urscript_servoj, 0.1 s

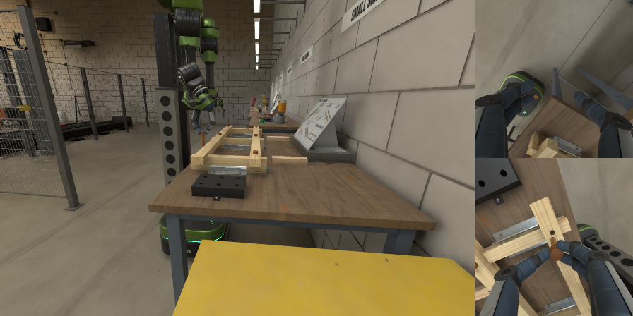R joints 73 -13 128 29 -93 131, 214 -502 172, -7 2 -100, -96 28 7, 10, tips 0 -13 144, 12 12 146, -12 16 146. L joints 102 -1 112 38 -95 117, 68 613 147, 0 0 -100, 87 50 0, 60, tips 0 39 146, 12 -38 146, -12 -38 147. Torso joints 719. Base. Camera 440 -1326 306, -9 95 -29, 99 10 1
servoj([1.2756, -0.2243, 2.2380, 0.5140, -1.6274, 2.2856]) # right
rq_move(236) # right
set_thumb([0.000, -0.013, 0.144]) # right
set_index([0.012, 0.012, 0.146]) # right
set_middle([-0.012, 0.016, 0.146]) # right
servoj([1.7753, -0.0208, 1.9525, 0.6594, -1.6524, 2.0403]) # left
rq_move(133) # left
set_thumb([0.000, 0.039, 0.146]) # left
set_index([0.012, -0.038, 0.146]) # left
set_middle([-0.012, -0.038, 0.147]) # left
set_torso([0.719])
set_base([0.000, 0.000, 0.0000])

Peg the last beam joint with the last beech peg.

servoj([1.2810, -0.2163, 2.2048, 0.5107, -1.6152, 2.2707]) # right
rq_move(254) # right
set_thumb([0.000, 0.010, 0.132]) # right
set_index([0.012, -0.007, 0.137]) # right
set_middle([-0.012, -0.007, 0.136]) # right
set_index([0.012, -0.039, 0.146]) # left
set_middle([-0.012, -0.039, 0.147]) # left
set_base([0.000, 0.000, 0.0001])
